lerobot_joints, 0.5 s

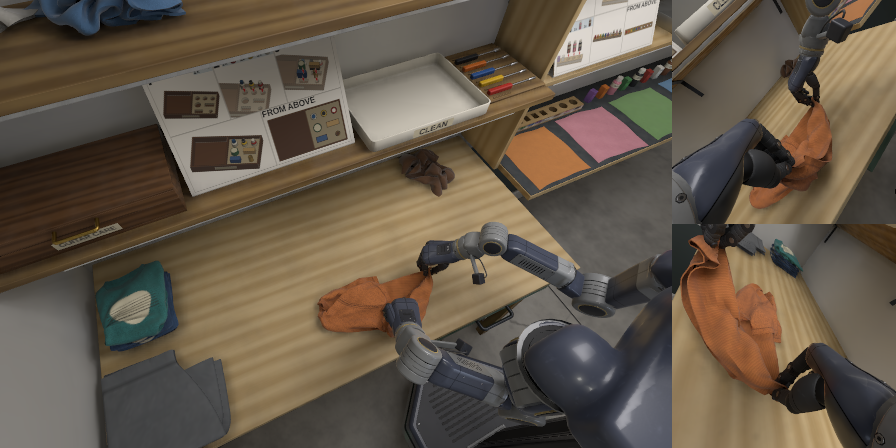R joints -11 16 -28 89 19 -64 -17, 432 90 72, 4 5 -100, 58 81 6, 0, tips 16 36 125, 22 51 126, 8 51 126, -12 47 122, -28 48 109. L joints 69 -13 -19 132 39 -104 -62, 313 261 160, 10 -5 -99, -89 44 -11, 0, tips 12 -42 124, 22 -47 125, 1 -50 127, -13 -47 121, -28 -49 109. Torso joints 676. Base. Camera 118 536 1063, 50 -23 -84, -44 -90 -1
{"right_j1.pos": -10.8, "right_j2.pos": 16.5, "right_j3.pos": -27.7, "right_j4.pos": 88.7, "right_j5.pos": 18.6, "right_j6.pos": -63.9, "right_j7.pos": -16.6, "right_grip.pos": 0, "right_thumb_x.pos": 16.4, "right_thumb_y.pos": 36.1, "right_thumb_z.pos": 125.4, "right_index_x.pos": 21.7, "right_index_y.pos": 50.6, "right_index_z.pos": 125.8, "right_middle_x.pos": 7.9, "right_middle_y.pos": 50.7, "right_middle_z.pos": 126.5, "right_ring_x.pos": -12.2, "right_ring_y.pos": 47.3, "right_ring_z.pos": 121.9, "right_little_x.pos": -28.0, "right_little_y.pos": 48.5, "right_little_z.pos": 109.2, "left_j1.pos": 68.9, "left_j2.pos": -12.9, "left_j3.pos": -19.2, "left_j4.pos": 131.6, "left_j5.pos": 39.3, "left_j6.pos": -103.5, "left_j7.pos": -61.8, "left_grip.pos": 0, "left_thumb_x.pos": 12.3, "left_thumb_y.pos": -42.4, "left_thumb_z.pos": 123.5, "left_index_x.pos": 21.6, "left_index_y.pos": -47.5, "left_index_z.pos": 124.7, "left_middle_x.pos": 1.4, "left_middle_y.pos": -49.9, "left_middle_z.pos": 126.8, "left_ring_x.pos": -12.8, "left_ring_y.pos": -47.5, "left_ring_z.pos": 121.2, "left_little_x.pos": -28.0, "left_little_y.pos": -48.9, "left_little_z.pos": 108.7, "t1.pos": 676.4, "forward.pos": 0.0, "left.pos": 0.0, "turn_left.pos": 0.0}

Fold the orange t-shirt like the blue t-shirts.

{"right_j1.pos": -11.4, "right_j2.pos": 18.8, "right_j3.pos": -25.7, "right_j4.pos": 104.6, "right_j5.pos": 13.6, "right_j6.pos": -74.8, "right_j7.pos": -4.7, "right_grip.pos": 0, "right_thumb_x.pos": 20.2, "right_thumb_y.pos": 77.5, "right_thumb_z.pos": 103.5, "right_index_x.pos": 18.1, "right_index_y.pos": 26.9, "right_index_z.pos": 113.8, "right_middle_x.pos": 4.6, "right_middle_y.pos": 37.9, "right_middle_z.pos": 119.4, "right_ring_x.pos": -12.2, "right_ring_y.pos": 47.3, "right_ring_z.pos": 121.9, "right_little_x.pos": -28.0, "right_little_y.pos": 48.4, "right_little_z.pos": 109.2, "left_j1.pos": 70.4, "left_j2.pos": 2.5, "left_j3.pos": -18.6, "left_j4.pos": 133.2, "left_j5.pos": 55.5, "left_j6.pos": -105.9, "left_j7.pos": -44.6, "left_grip.pos": 0, "left_thumb_x.pos": 20.3, "left_thumb_y.pos": -77.3, "left_thumb_z.pos": 103.5, "left_index_x.pos": 18.0, "left_index_y.pos": -26.8, "left_index_z.pos": 113.8, "left_middle_x.pos": 5.5, "left_middle_y.pos": -36.9, "left_middle_z.pos": 119.0, "left_ring_x.pos": -12.8, "left_ring_y.pos": -47.3, "left_ring_z.pos": 121.1, "left_little_x.pos": -28.0, "left_little_y.pos": -48.9, "left_little_z.pos": 108.7, "t1.pos": 676.5, "forward.pos": 0.0, "left.pos": 0.1, "turn_left.pos": 0.0}
